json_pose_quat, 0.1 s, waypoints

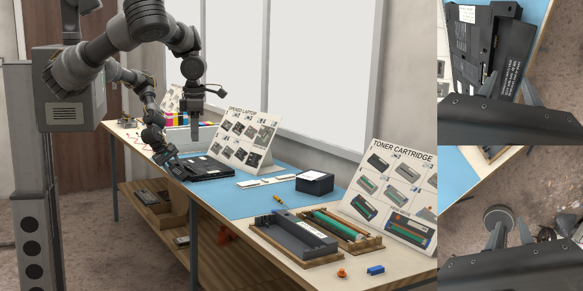R 450 -291 1143, 0 0 -100, 0 -100 0, 30. L 403 380 833, 50 18 -84, -79 -29 -54, 50. Base. Camera 369 -1688 1457, 11 97 -24, 99 -11 0
{"right": {"position": [0.450, -0.291, 1.143], "rotation": [0.000, -1.000, 0.000, 0.000], "gripper": 0.030}, "left": {"position": [0.403, 0.380, 0.833], "rotation": [0.228, -0.788, 0.549, -0.161], "gripper": 0.050}, "base": [0.000, 0.000, 0.000]}

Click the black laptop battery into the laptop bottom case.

{"right": {"rotation": [0.002, -1.000, 0.003, -0.002]}, "left": {"position": [0.404, 0.380, 0.832], "rotation": [0.228, -0.788, 0.549, -0.162], "gripper": 0.010}}
